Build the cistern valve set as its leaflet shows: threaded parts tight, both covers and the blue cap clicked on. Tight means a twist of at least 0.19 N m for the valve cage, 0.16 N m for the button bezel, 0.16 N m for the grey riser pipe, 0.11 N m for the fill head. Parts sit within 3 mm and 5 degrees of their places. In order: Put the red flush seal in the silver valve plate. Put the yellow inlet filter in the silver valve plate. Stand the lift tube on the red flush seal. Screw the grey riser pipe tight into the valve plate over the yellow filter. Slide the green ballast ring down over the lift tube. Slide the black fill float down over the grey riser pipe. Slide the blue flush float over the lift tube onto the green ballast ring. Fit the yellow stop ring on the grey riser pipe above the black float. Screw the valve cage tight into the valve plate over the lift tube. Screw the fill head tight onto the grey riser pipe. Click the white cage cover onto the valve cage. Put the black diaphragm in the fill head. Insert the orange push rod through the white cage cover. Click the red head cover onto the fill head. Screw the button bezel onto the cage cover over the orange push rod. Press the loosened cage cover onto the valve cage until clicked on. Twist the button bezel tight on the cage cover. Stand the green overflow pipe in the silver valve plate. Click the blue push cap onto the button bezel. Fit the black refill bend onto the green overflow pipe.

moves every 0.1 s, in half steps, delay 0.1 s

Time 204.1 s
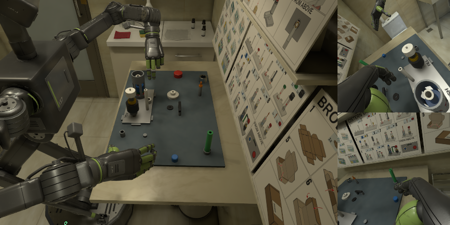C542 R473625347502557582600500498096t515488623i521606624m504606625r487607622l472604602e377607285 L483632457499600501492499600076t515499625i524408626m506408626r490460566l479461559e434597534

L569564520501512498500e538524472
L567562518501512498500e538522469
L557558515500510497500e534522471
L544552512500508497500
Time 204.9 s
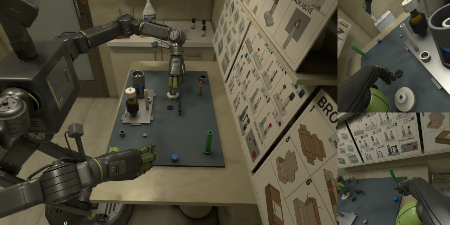C542 R474625347501557582600500498096t515488623i521606624m504606625r487607622l472604602e377607285 L503654462500600501504499600077t515499625i524407626m506408626r490460566l479461559e444605526

L499498502
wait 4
L497496500
hold
hold
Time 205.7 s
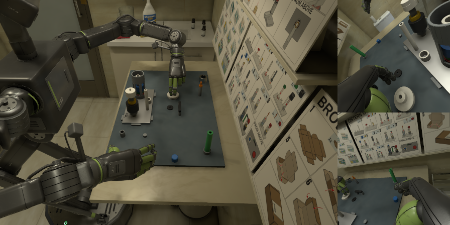C542 R474625347501557582600500498096t515488623i521606624m504606625r487607622l472604602e377607285 L504655462500600501504499600077t515499625i524407626m506408626r490460566l479461559e445605526

hold
L497508500t500497500i500504500m500505500
L497520497
L497530497i500504500m500505500
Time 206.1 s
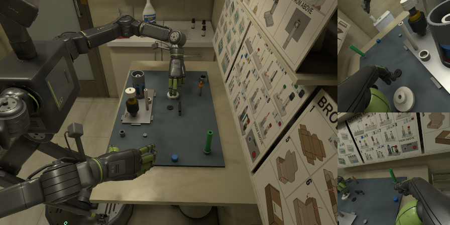C542 R474625347501557582600500498096t515488623i521606624m504606625r487607622l472604602e377607285 L503657462500600501504499600072t515497625i524410626m506411626r490460566l479461559e445607526

L498534499t500497500i500504500m500505500
L497528500i500504500m500505500
L499518502t500497500i500504500m500505500
Lt499497500i500504500m500505500
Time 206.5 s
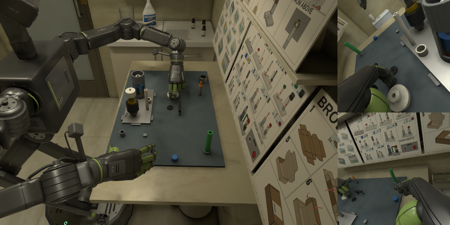C542 R474625347501557582600500498096t515488623i521606624m504606625r487607622l472604602e377607285 L503663461500600501504499600064t516495625i524415626m506417626r490460566l479461559e445610525

Li500504500m500505500
Lt500497500i500504500m500505500
Li500505500m500505500
Lt500497500i500505500m500505500
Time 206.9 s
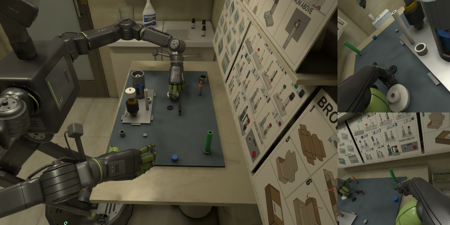C542 R474625347501557582600500498096t515488623i521606624m504606625r487607622l472604602e377607285 L503664461500600501504499600056t515492625i524420626m506422626r490460566l479461559e445610525

Lt500497500i500505500m500506500
Lt500496500i500506500m500506500
Lt500501500i500506500m500500499
Li500506500
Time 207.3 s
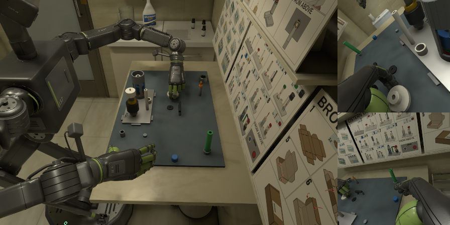C542 R474625347501557582600500498096t515488623i521606624m504606625r487607622l472604602e377607285 L503664461500600501504499600050t515491625i524426626m506426626r490460566l479461559e445610525

Lt500496500i500502500m500504499
L496496502t501487499i499503499m500507499r500500498l500500498
L496482502t501480498i499506498m500510498r500500497
L494462501t501480498i499507498l501500497e495478503
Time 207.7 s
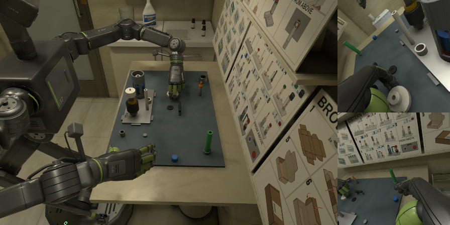C542 R474625347501557582600500498096t515488623i521606624m504606625r487607622l472604602e377607285 L503662461500600501504499600048t515490625i524427625m506427625r490460565l479460558e445609526

L486438499t501480497i499510498m500511497r500500497e492468507
L473420499r500500497l501499498e483468515
L460410499t501481498l500500498e477462520
L454412499r500500497l500500498e474462520
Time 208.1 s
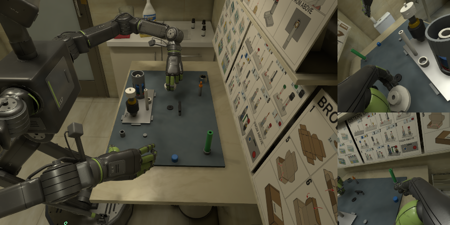C542 R474625347501557582600500498096t515488623i521606624m504606625r487607622l472604602e377607285 L498647461500600501504499600047t516490624i524427625m506427625r490460561l479460555e442602529

L453412498e476466517
L450414498r500499497l500499498e479470514
L443418498500500500500e475470516
L433428497e468474520
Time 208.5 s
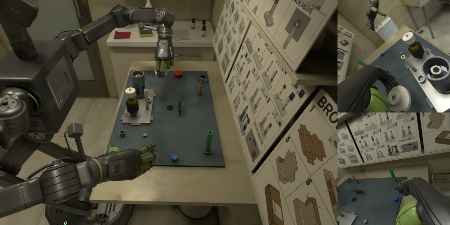C542 R474625347501557582600500498096t515488623i521606624m504606625r487607622l472604602e377607285 L487628460501600501504499600047t515490624i524428625m506428625r490459558l479459553e436595532

L418454496i499508499r500499498l500499498e460484527
L411480495e456496532
L417504495e461506530
L431518496t500480498r499499499e466514526
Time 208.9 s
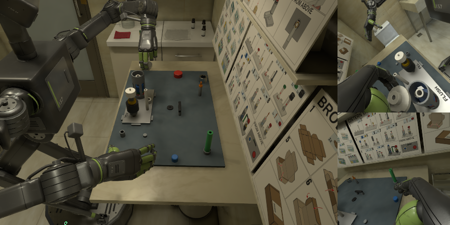C542 R473625347501557582600500498096t515488623i521606624m504606625r487607622l472604602e377607285 L470623459501600501504499600047t515490624i524427626m506428625r490458557l478458551e427593539

L457526499e478516518
L482524501e487508510
L494514501e493502505
Le500502500
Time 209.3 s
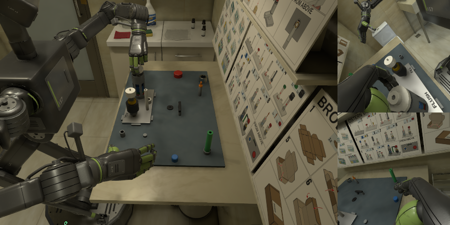C542 R473625347501557582600500498096t515488623i521606624m504606625r487607622l472604602e377607285 L464628459501600501504499600047t515490624i524427626m506428625r490458556l478458551e423595541

hold
hold
L500500500498500499500
L501502498497500497500
L501502498497500497500
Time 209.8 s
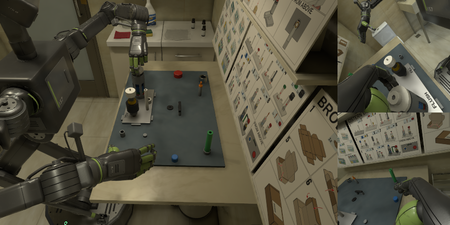C542 R473625347501557582600500498096t515488623i521606624m504606625r487607622l472604602e377607285 L464628459501600501504499600047t515490624i524427626m506428625r490458556l478458551e423596541

hold
hold
hold
L499500502
L499502502
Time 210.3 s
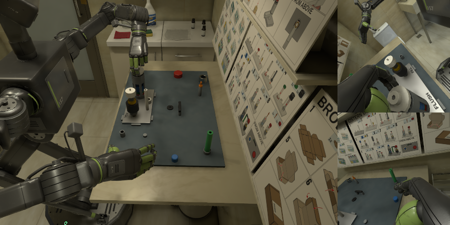C542 R473625347501557582600500498096t515488623i521606624m504606625r487607622l472604602e377607285 L464628458502600500504500600047t515490624i524427626m506428625r490458556l478458551e423596542

L499506502
L499510502
hold
hold
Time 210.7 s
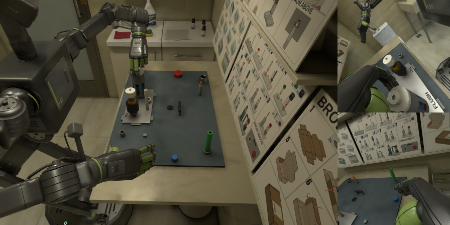C542 R473625347501557582600500498096t515488623i521606624m504606625r487607622l472604602e377607285 L464630458502600500504500600047t515490624i524427626m506428625r490458556l478458551e423597542

hold
L497506500
L499512502
L499508502
L499506502
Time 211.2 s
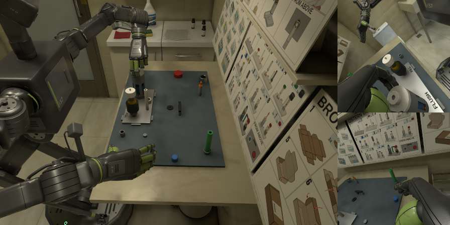C542 R473625347502557582600500498096t515488623i521606624m504606625r487607622l472604602e377607285 L464631458502600499504501600047t515490624i524428626m506428625r490458556l478458551e423597542

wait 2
L499500502
L499494502
L499494502
Lt502481498m499512496
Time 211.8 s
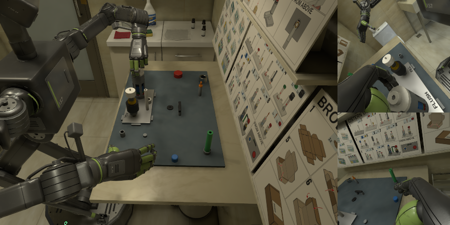C542 R473625347501557582600500498096t515488623i521606624m504606625r487607622l472604602e377608285 L464631458502600500504500600047t515490624i524427626m506427626r490458556l478458551e423597542

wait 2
Lt501490499i500504499m500506498
L499494502501498498500t499500500i501500500m501500500
Lt500502500i500498500m500498500
L499492502498500499500t500504500i500496500m500496500
L499484502t500509500i499485500m500486500r500501502l500501501
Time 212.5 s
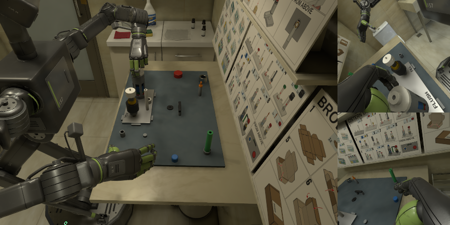C542 R473625347501557582600500498096t515488623i521606624m504606625r487607622l472604602e377607285 L464630458503600500503500600051t515492624i524426626m506426626r490458556l478458551e423597542

L497478500500502500500m500486500r501503503l500502504
L497476500t500502500i500490500m500490500r500502506l500501503
L500480500t500496499i500498499l501501505
L499488502t500495500r500500503
